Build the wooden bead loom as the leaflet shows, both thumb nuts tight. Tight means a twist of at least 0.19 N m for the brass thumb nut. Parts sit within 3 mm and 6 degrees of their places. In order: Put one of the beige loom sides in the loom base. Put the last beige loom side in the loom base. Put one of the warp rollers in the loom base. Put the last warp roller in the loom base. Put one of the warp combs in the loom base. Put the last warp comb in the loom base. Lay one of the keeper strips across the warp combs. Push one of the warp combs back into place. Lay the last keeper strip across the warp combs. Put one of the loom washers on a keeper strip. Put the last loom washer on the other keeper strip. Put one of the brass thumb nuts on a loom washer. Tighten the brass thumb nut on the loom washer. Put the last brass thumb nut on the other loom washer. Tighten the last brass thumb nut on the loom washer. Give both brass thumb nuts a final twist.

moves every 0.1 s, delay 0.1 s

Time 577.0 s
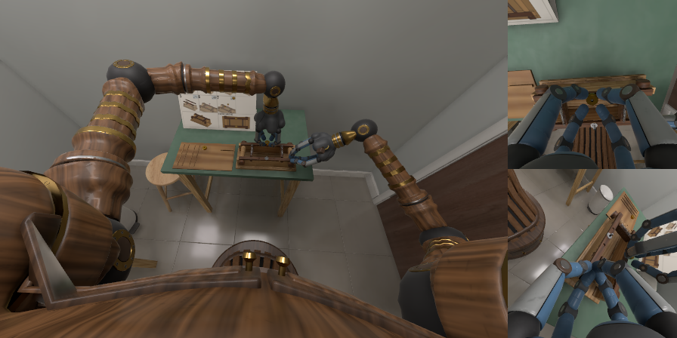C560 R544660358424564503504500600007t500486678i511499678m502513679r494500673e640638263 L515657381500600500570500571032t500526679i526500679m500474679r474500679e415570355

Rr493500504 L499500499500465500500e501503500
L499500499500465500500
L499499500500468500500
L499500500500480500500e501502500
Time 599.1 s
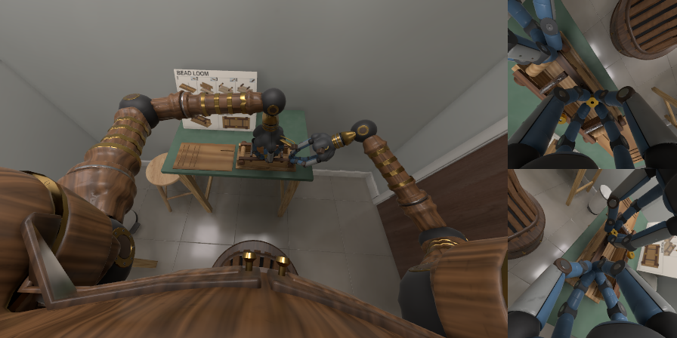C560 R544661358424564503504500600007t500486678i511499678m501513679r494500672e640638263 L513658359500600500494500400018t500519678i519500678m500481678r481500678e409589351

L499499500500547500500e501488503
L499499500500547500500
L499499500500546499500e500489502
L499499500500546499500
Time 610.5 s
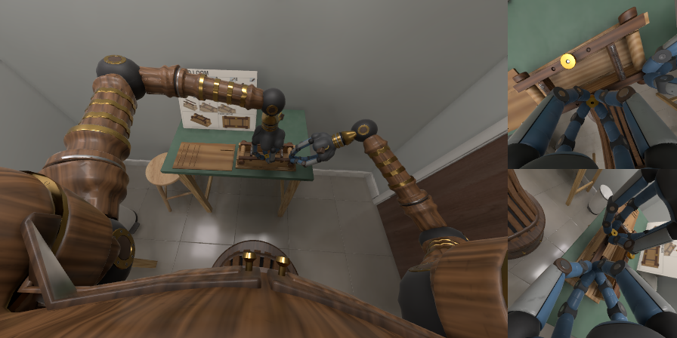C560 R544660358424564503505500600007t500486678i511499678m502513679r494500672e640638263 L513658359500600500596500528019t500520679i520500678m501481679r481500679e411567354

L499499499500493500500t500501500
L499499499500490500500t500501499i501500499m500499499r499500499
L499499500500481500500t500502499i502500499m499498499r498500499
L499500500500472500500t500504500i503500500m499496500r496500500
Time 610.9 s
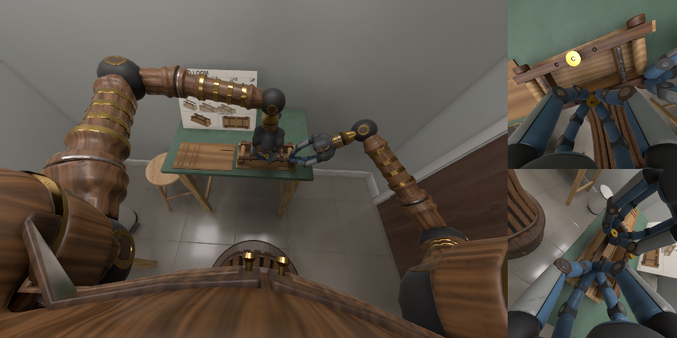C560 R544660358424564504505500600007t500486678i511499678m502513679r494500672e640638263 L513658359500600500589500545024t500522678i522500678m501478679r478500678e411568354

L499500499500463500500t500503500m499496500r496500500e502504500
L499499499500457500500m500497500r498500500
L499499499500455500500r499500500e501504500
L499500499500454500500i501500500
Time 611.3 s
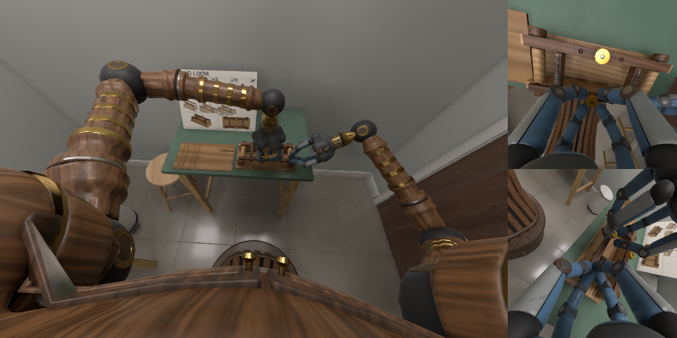C560 R544660358424564504505500600007t500486678i511499678m502513679r494500672e640638263 L513658359500600500546500589030t500525678i524500679m500475679r475500678e411570354

L499499499500454500500
L499499499499454500500e500507499
L499500499499455501500
L499500499500455501500e502507500
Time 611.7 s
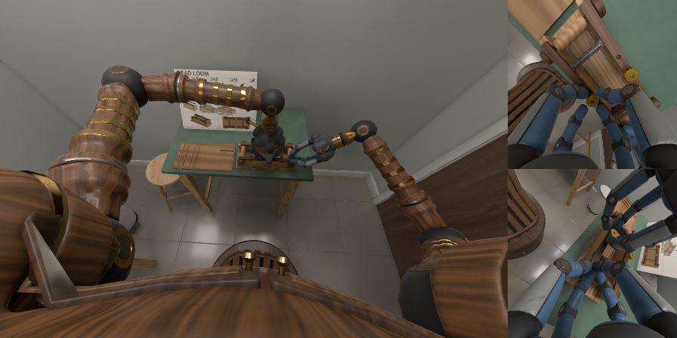C560 R544662358424564503504500600007t500486678i511499678m501513679r494500672e640639263 L513660359500600499477501597031t500525678i525500679m500474679r475500678e410575354

L500500499500454500500
L499499500500454500500e501505500
L499499500500454501500
L499499499500454501500
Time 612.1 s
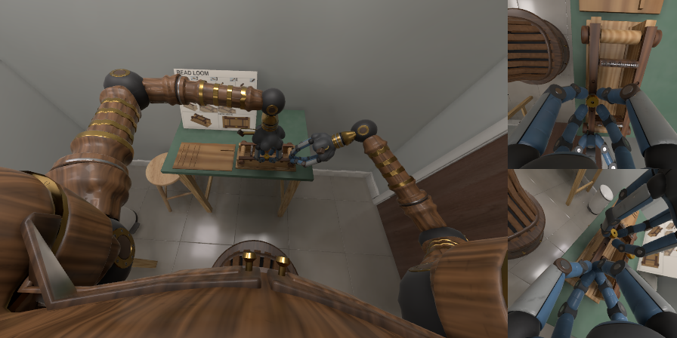C560 R544660358424564504505500600007t500486678i511499678m502513679r494500672e640638263 L514658359500600500419500558031t500525678i525500679m500474679r475500678e410576354

L499499499500454500500
L499500499500454500500e501507499
L499500499500455500500
L499499499500455500500
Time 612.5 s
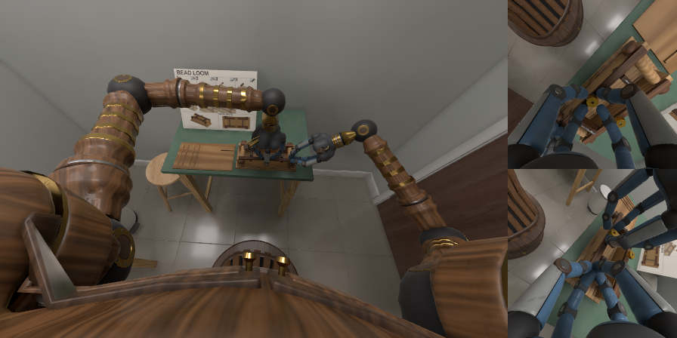C560 R544661358424564503504500600007t500486678i511499678m502513679r494500672e640639263 L514659359500600500400500491031t500525678i525500679m500474679r475500678e410580353

R498503499 L499500499500454500500e499511498
L499500500500454500500
L499499500500454500500e502508499
R498502499 L499500499499454500500
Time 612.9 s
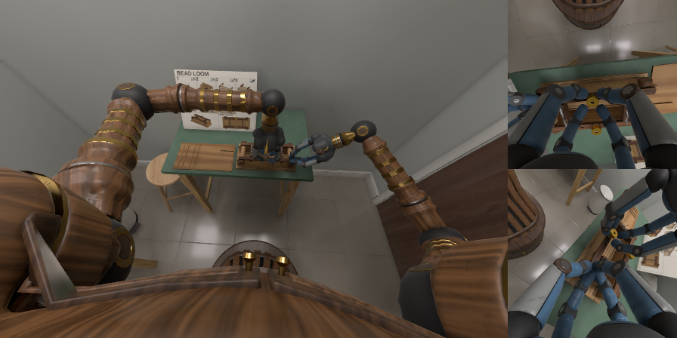C560 R544661358424564504504500600007t500486678i511499678m502513679r494500671e640639263 L514659359500600500430500428031t500525678i525500679m500474679r475500678e409585352

L499499499500454500500
L499499499500453501500e500511498
L499500499500453501500
L499499500500453500500e502510498
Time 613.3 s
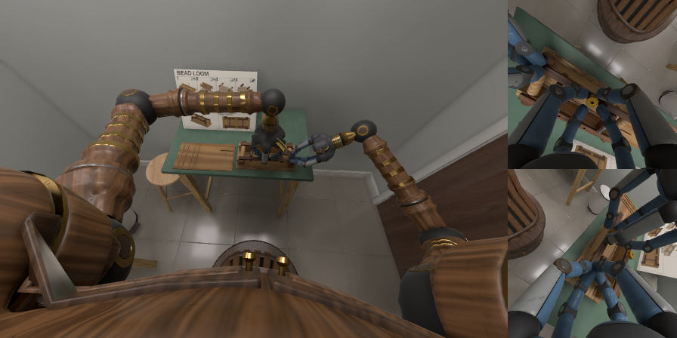C560 R544661358424564503504500600007t500486678i511499678m502513679r494500672e640639263 L513659359500600499495499400031t500525678i525500679m500474679r475500678e410590351

L499499499500452500500
L499500499500452500500
L499500499500452500500e502513497
L499499499500452500500
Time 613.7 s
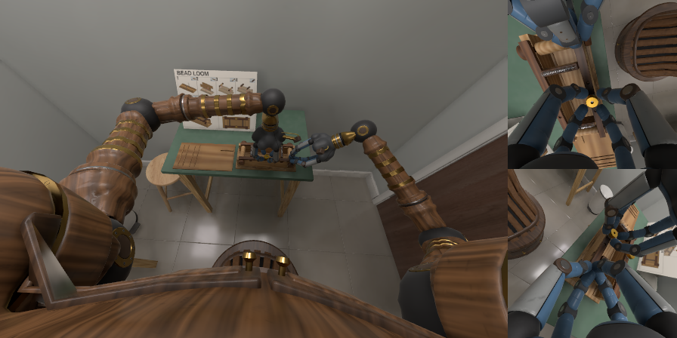C560 R544661358424564503504500600007t500486678i511499678m502513679r494500672e640639263 L513659359500600499564499423031t500525678i525500679m500474679r475500678e410595350

L499499499500452500500e502514496
L499500499500462501500
L500500500501481501500
R498503499
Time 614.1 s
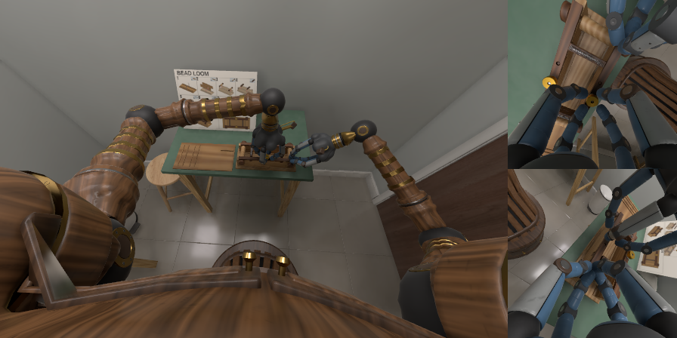C560 R544661358424564503504500600007t500486678i511499678m502513679r494500672e640639263 L514659359500600499594500467031t500525678i525500679m500474679r475500678e411600349

L499499499500500500500
R498502499
Lt500496500i496500500m500505500r504500500
Lm500510500r509500500
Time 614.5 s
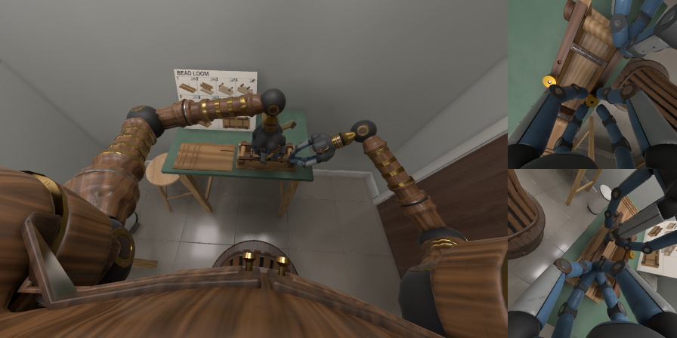C560 R544661358424564503504500600007t500486678i511499678m502513679r494500671e640639263 L514659359500600499595500467029t500524679i524500679m500475679r476500678e411600349

Rr492501505 Lt500496500i495500500m500505500r504500500
Lt500496500i495500500m500501499r501500500
L499500499t500501500i499500500m499503499r501500500
Lt500495497i492500495m499512495r510500495
Lt500490494i485500491m500519491r518500491
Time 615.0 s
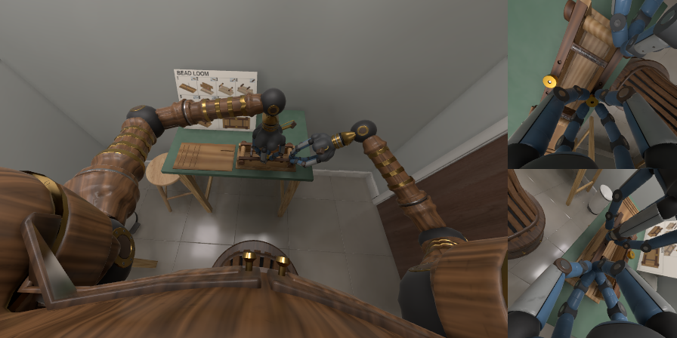C560 R544661358424564503504500600007t500486678i511499678m502513679r494500672e640639263 L514659359500600499595500467022t500521679i521500679m500479680r479500679e411600349

Lt500489494i484499491m500519490r518500490
L500499499500509499500
L500499499500529499500m499517491e499490503
L499499499500543500500t500489494i482500490m500520488r519499489
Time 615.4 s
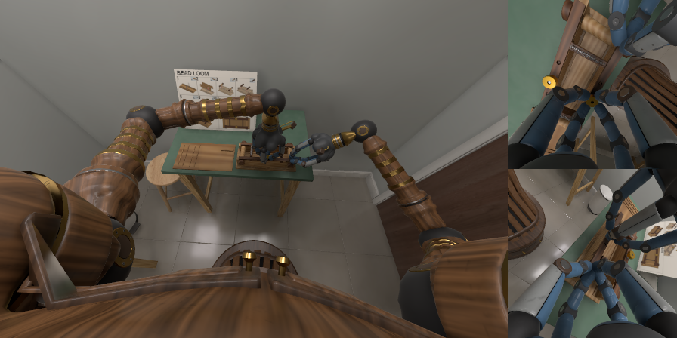C560 R544661358424564503504500600007t500486678i511499678m502513679r494500672e640639263 L514659359500600499590500456019t500520678i520500678m500481679r481500678e410598349

L500499499500547500500t500487493i480500488m500523487r521499488e498486504
L499499499500548499500t500486492i478500487m501524485r523499486
L499499499500548499500e498486503
L499499499500548499500i479501487
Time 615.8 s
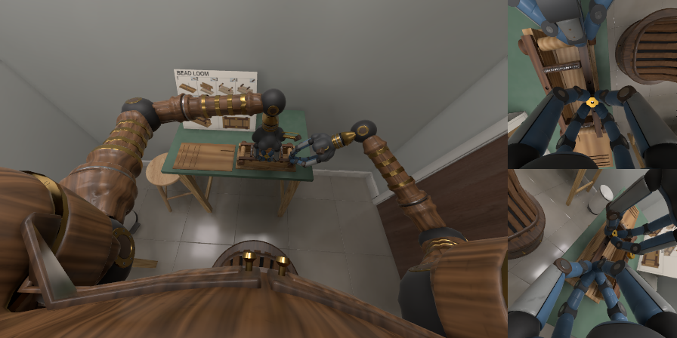C560 R544661358424564503504500600007t500486678i511499678m502513679r494500672e640639263 L513659359500600500538500408018t500519678i519500678m500481679r481501678e410592351

L500499499500548499500m501524486e500487503
L499499499500547500500
L499499499500547500500
L499499499500548499500e500489502
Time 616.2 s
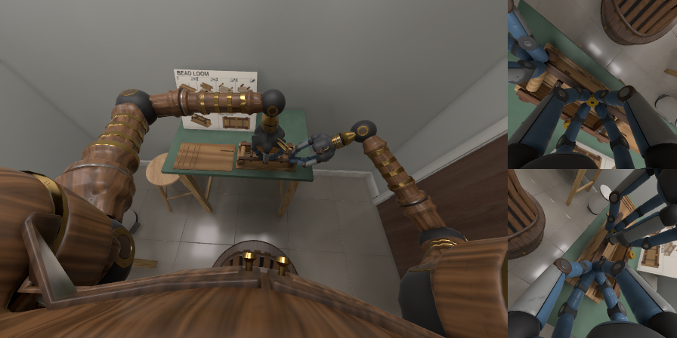C560 R544661358424564503504500600007t500486678i511499678m502513679r494500672e640639263 L513659359500600500466500406018t500519678i519500678m500481679r481501678e410587352

L499499499500548499500r523498486
L499499499500548500500
L499499499500548500500e501491502
L499499499500547500500
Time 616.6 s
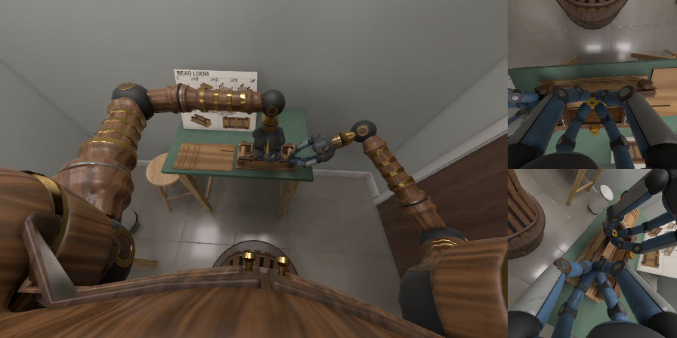C560 R544661358424564503504500600007t500486678i511499678m502513679r494500672e640639263 L514659359500600500411500454018t500519678i519500678m500481679r481500678e410582353

L499499499500547500500e501490502
L499499499500548500500
L499499499500548499500e501492501
L499499499500547499500
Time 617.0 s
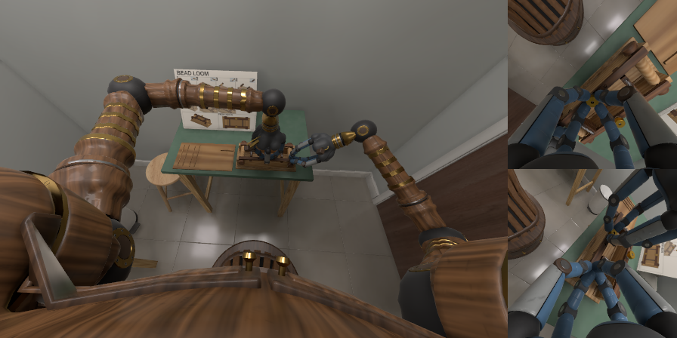C560 R544661358424564503504500600007t500486678i511499678m502513679r494500672e640639263 L514659359500600500403500525018t500519678i519500678m500481679r481500678e410578353

L499499499500546500500
L499499499500546500500e504491502
L499499499500545500500
L499499499500545500500i479501488m501523486r523497487
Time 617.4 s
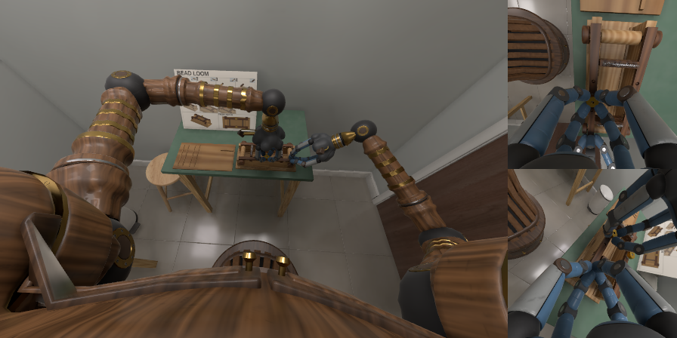C560 R544660358424564503505500600007t500486678i511499678m502513679r494500671e640638263 L514658359500600500443500582018t500519678i519500678m500481679r481500678e410574354

L499499499500546500500e502493501
L499499499500546499500
L499499499500545499500
L499499499500545500500e502495501
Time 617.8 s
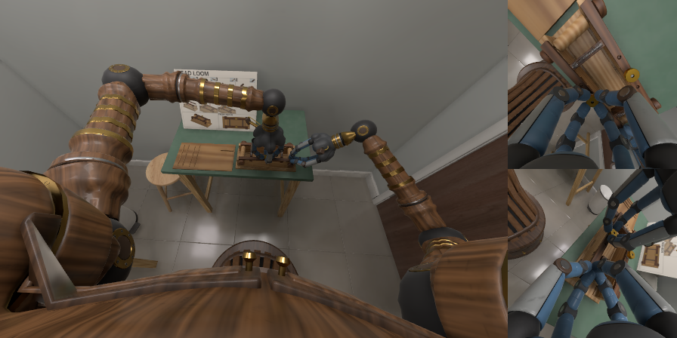C560 R544661358424564503504500600007t500486678i511499678m502513679r494500672e640639263 L513659359500600499510501599018t500519678i520501678m501481679r481500678e410572354

L499499499501546500500
L499499499500546499500e500494500
Re499501501 L499499500500546499500
L499499499500545499500e503494501
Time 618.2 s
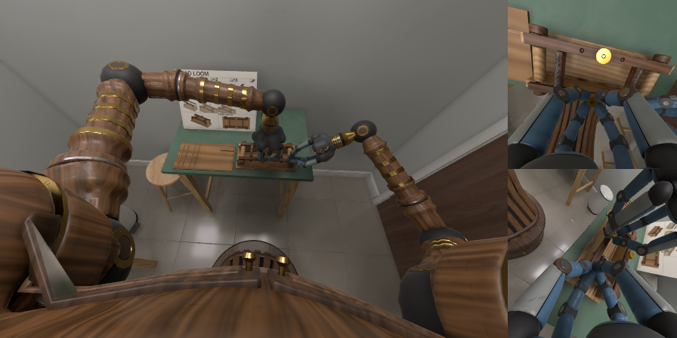C560 R544662358424564503504500600007t500486678i511499678m501513679r494500672e640640263 L513660359500600499572501569018t500519678i520501678m501481679r481500678e411571354

L499498499500542500500
L500499500500526500500
L499499499500509499500
L499499499
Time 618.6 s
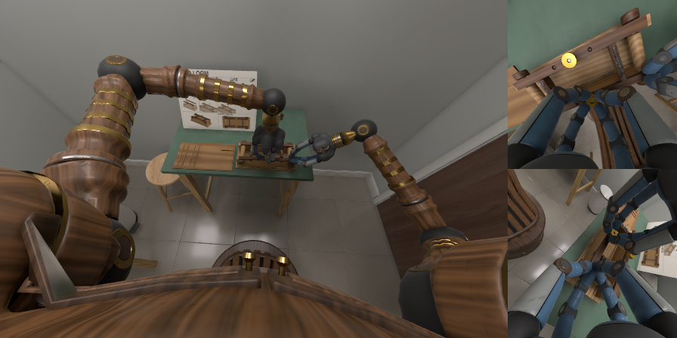C560 R544660358424564503504500600007t500486678i511499678m502513679r494500672e640638263 L513658359500600499597501526018t500519678i520501678m501481679r482499678e411568354

Li478499487
hold
hold
L500499499500497500500t500493496i489500494m500512494r512499494
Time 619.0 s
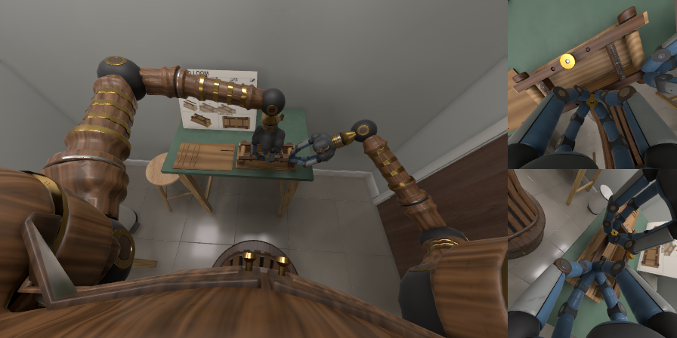C560 R544660358424564503504500600007t500486678i511499678m502513679r494500672e640638263 L513659359500600499597500526018t500519678i520501678m501481679r482499678e411568354

L500499499500495500500t500501500i499500500m500501500r501500500
L499499499501493500500i501500500m500499500r499500500
L499499500501489500500t500502500i501500500r498500500
L499500500500480500500t500502500i501500499m499499499r498500499
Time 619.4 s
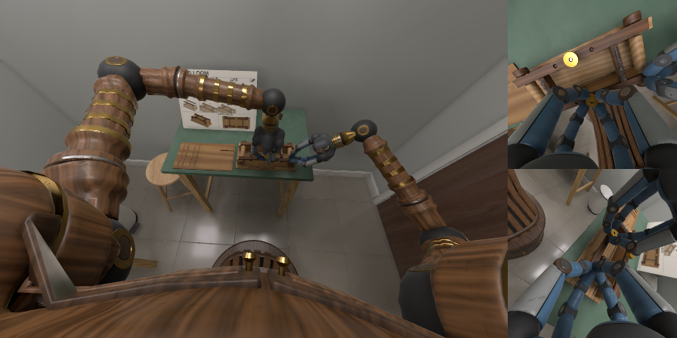C560 R544660358424564503504500600007t500486678i511499678m502513679r494500672e640638263 L514658359500600500594500535022t500521678i522501679m502479680r480499679e411568354

L499500499499471500500t500502499i502500499m499498499r498501499e501503500
L499500499500462500500t500501500i502500500m499498499
L499499499500457500500e501503500
L499500499500455500500m500498500r497500500
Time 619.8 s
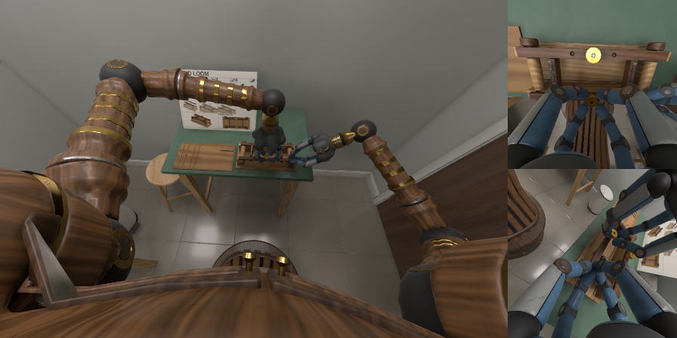C560 R544661358424564504504500600007t500486678i511499678m502513679r494500671e640638263 L514659359500600499559500580027t500523678i524501678m501477679r477500678e411570354

L499499500500454501500t500501500i501499500m500498500
L499499499500454501500t500502500m499498500e501506500
L499500499500454500500t500502501i501499500r499500501
L499500499500454500500e498508499
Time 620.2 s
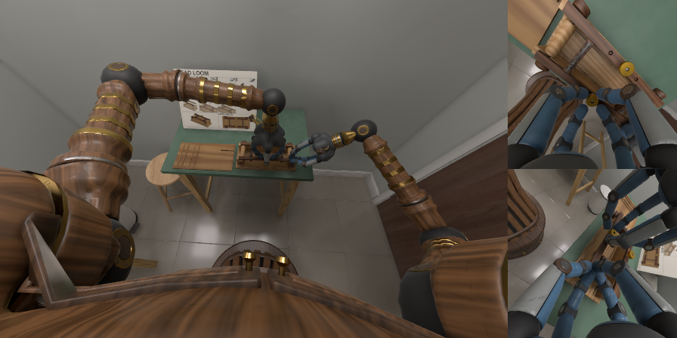C560 R544661358424564503504500600007t500486678i511499678m502513680r494500672e640638263 L514659359500600500492501600030t500525678i524500678m500475679r475500678e410573354

L499499499500454500500
L499499499500454500500i501500500e502505500
L499500499500454500500
L499500500500454501500
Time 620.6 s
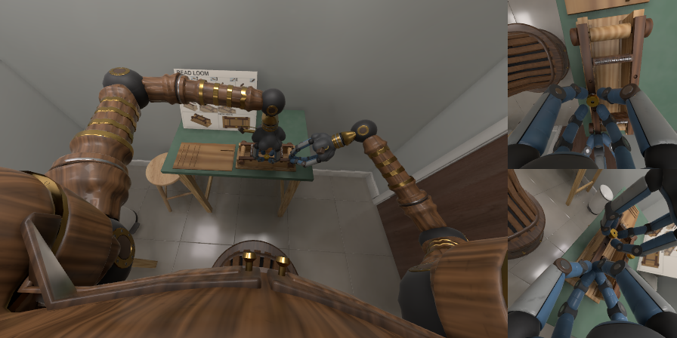C560 R544660358424564504505500600007t500486678i511499678m502513680r494500672e640638263 L514658359500600500429500570031t500525679i525500678m500474679r475500679e410575354

L499500500499454501500e500510499
L499499499500454500500
L499499499500454500500e500507499
L499500499500455500500
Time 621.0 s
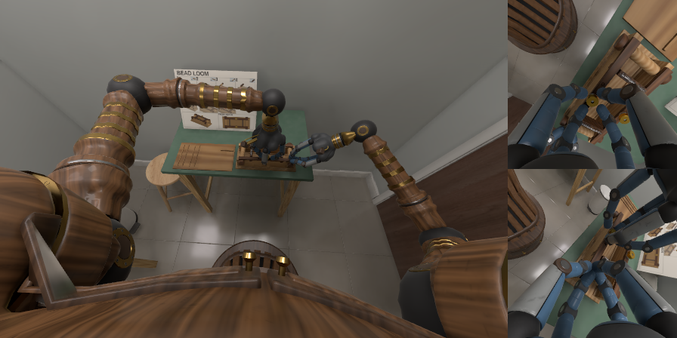C560 R544661358424564503504500600007t500486678i511499678m502513680r494500672e640638263 L514659359500600499400500507031t500525679i526500679m500474679r475500679e410579353

L499500500500455500500
L499500499500454500500e501508499
L499499500500454500500
L499499500500454500500
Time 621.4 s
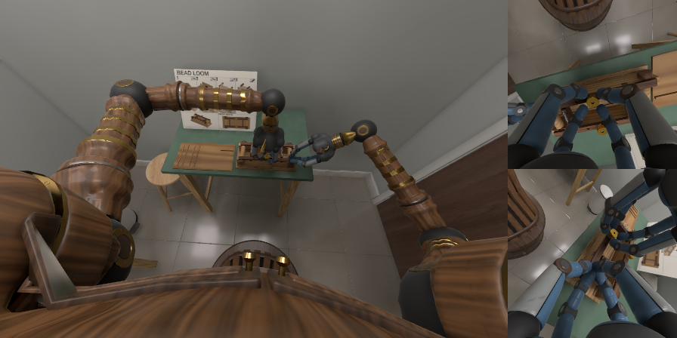C560 R544661358424564503504500600007t500486678i511499678m502513680r494500672e640638263 L514659359500600500420500440031t500525679i526500679m500474679r475500679e409583353

L499500499500454500500e501511498
L499500499500454500500
L499499499500454500500e501510498
L499500499499454500500
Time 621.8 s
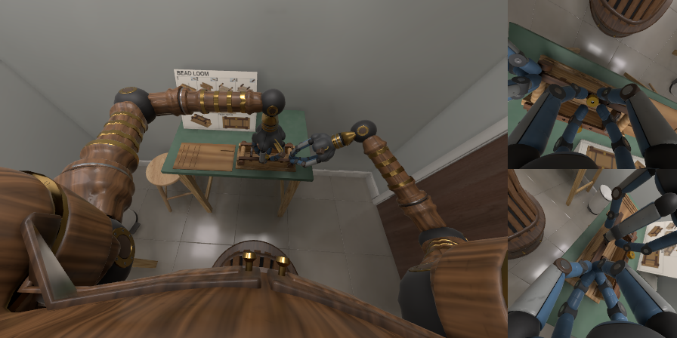C560 R544661358424564503504500600007t500486678i511499678m502513680r494500672e640639263 L514659359500600500470500405031t500525679i526500679m500474679r475500679e409587352

L499499499500454500500e501511498
L499499499500453501500
L499500499500452501500e501514497
L499500500500452500500
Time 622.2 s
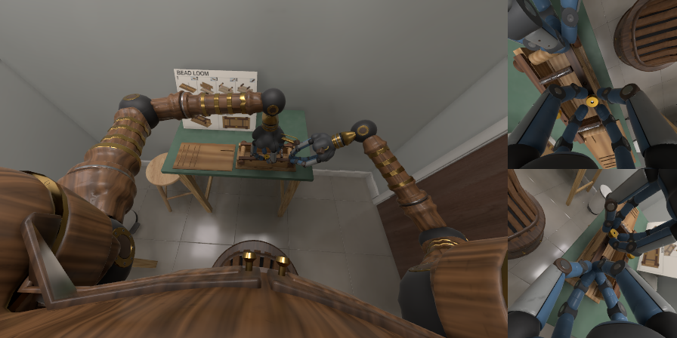C560 R544661358424564503504500600007t500486678i511499678m502513680r494500672e640638263 L513659359500600499549499413031t500525679i526500679m500474679r475500679e410593350

L499499500500452500500e500514496
L499500499500452500500
L499500499500461501500e502512497
L499499499500481500500
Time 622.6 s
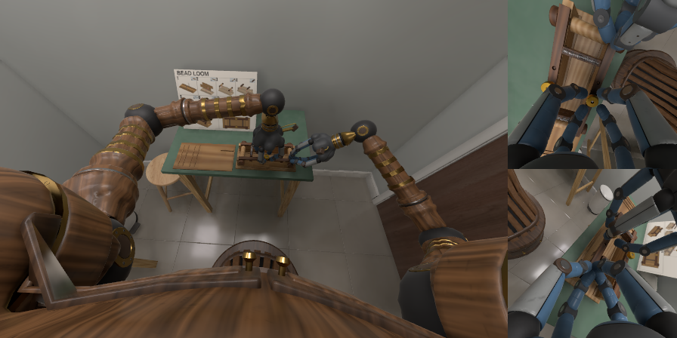C560 R544661358424564503504500600007t500486678i511499678m502513680r494500672e640639263 L513659360500600499593499464031t500525679i526500679m500474679r475500679e410600349

L499500499501495500500
L499500499
L499499499500501500500
hold
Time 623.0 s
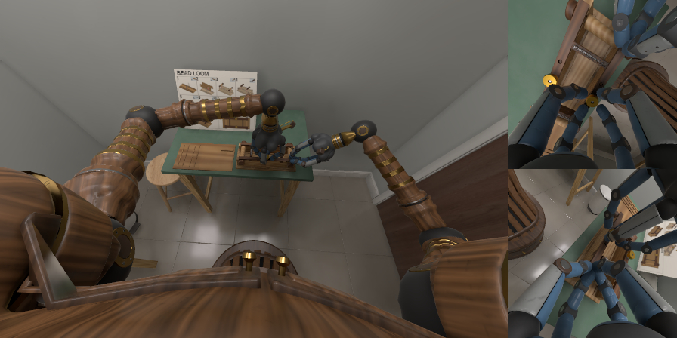C560 R544661358424564503504500600007t500486678i511499678m502513680r494500672e640639263 L513659359500600500595500468031t500525679i526500679m500474679r475500679e410600349

hold
Lt500495500i496500500m500504500r505500500
Li490500500m500510500
Lt500495500i496500500m500505500r506500500
Lt500497500i495500500m500505500r506500500
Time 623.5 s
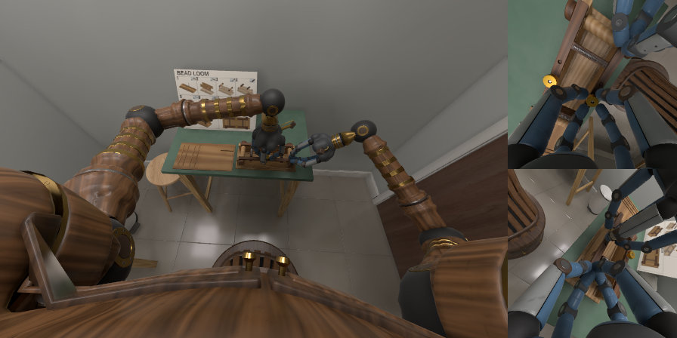C560 R544661358424564503504500600007t500486678i511499678m502513680r494500672e640639263 L513659359500600499595500468022t500521679i521500679m500479679r478500679e410600349

Lt500495497i493500496m500507496r508500496
Lt500490494i485500491m500515491r515500491
L499500499500509500500t500488493i483500490m500517490r517500489
L499499499500528500500t500489494m500516491e500488504
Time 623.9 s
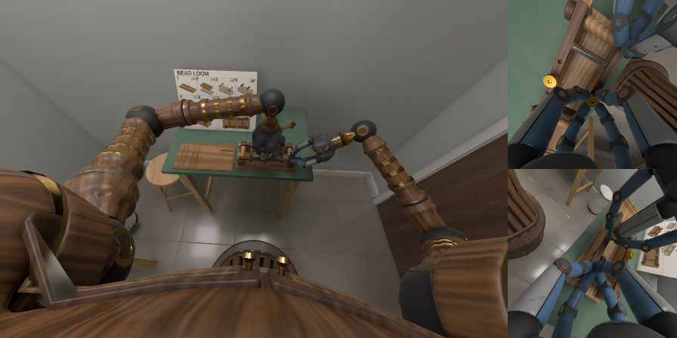C560 R544661358424564503504500600007t500486678i511499678m502513680r494500672e640639263 L513659359500600499594500466019t500520678i520500678m500481678r481500679e410600349

L499499499500543500500
L499499499500548499500t500488493i481500489m500518489r518500489e499485504
L499499499500548499500t500486492i479500488m500521488r521500488
L499499499500548499500t500485492i477500487m500522487r522501487
